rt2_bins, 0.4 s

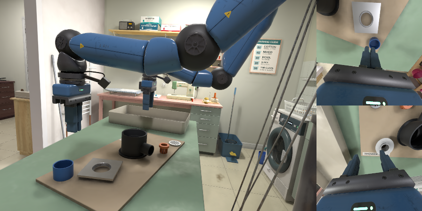R 534 -195 1018, 0 0 -100, 0 100 0, 60. L 641 188 1011, -1 -1 -100, 0 100 -1, 6. Base. Camera 311 608 1180, 21 -96 -18, -97 -22 7

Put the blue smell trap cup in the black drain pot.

0 147 148 135 128 128 128 92 140 147 109 129 129 128 234 128 128 128
